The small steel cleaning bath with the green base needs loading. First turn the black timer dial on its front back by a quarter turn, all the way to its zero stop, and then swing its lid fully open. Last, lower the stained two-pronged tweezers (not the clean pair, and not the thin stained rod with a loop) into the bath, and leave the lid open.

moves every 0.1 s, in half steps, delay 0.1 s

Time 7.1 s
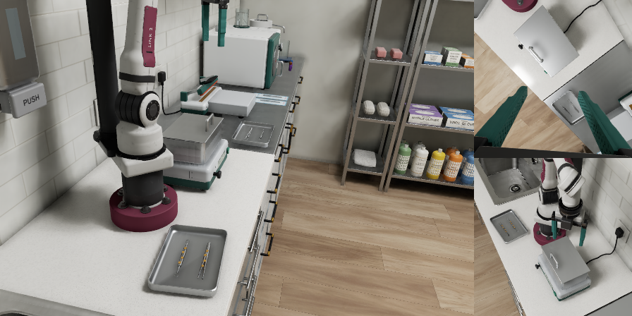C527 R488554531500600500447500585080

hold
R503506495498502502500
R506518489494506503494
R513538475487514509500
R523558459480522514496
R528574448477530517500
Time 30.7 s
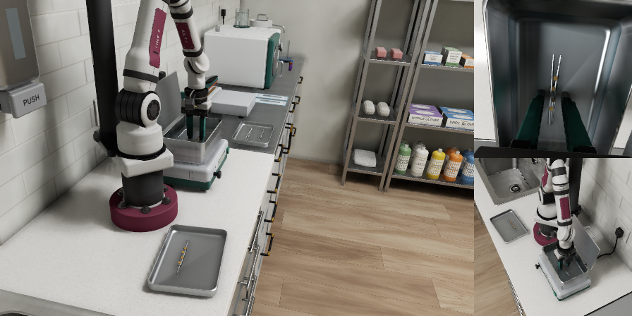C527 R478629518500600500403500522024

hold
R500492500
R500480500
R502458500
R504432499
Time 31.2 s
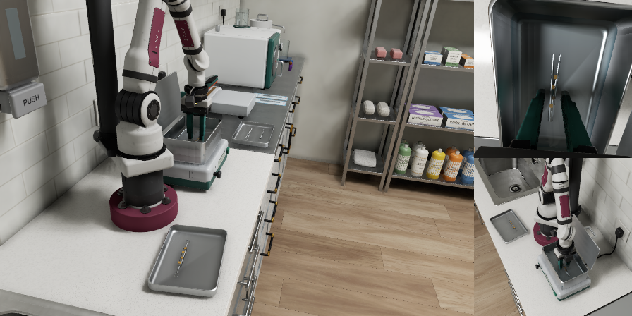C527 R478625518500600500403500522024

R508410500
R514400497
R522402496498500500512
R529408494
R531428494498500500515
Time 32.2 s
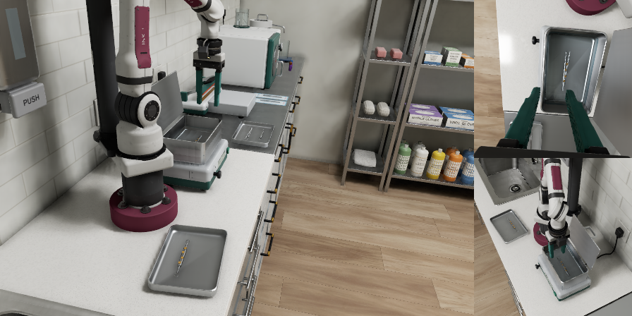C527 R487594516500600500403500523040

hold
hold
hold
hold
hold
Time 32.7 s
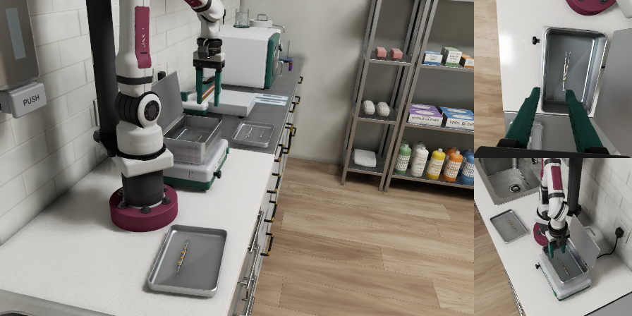C527 R487594516500600500403500522040

hold
hold
hold
hold
hold
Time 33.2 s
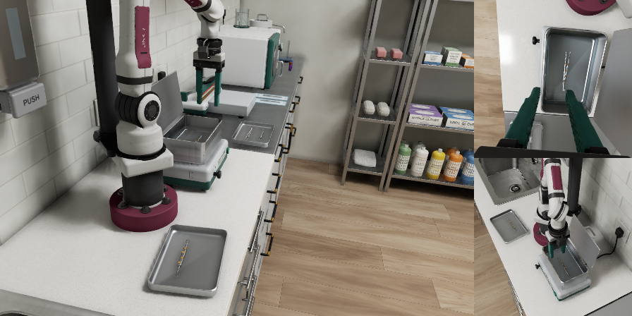C527 R487594516500600500403500523040

hold
hold
hold
hold
hold
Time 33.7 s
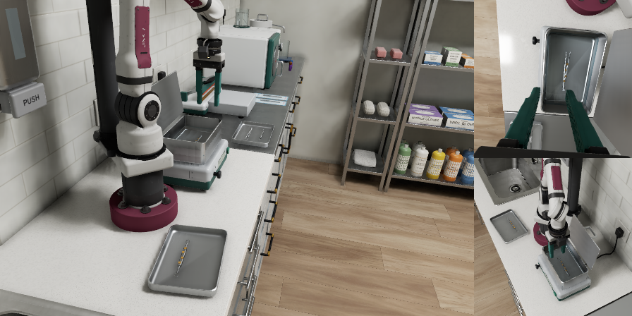C527 R487594516500600500403500523040

done
